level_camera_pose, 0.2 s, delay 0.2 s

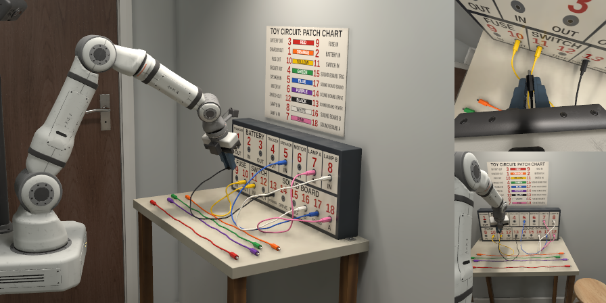R 12 459 2011, 30 87 39, 78 1 -63, 12. Base. Camera 592, 0 20 98, 100 -1 0
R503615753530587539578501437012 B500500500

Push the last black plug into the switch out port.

R515630747541587528557500418000
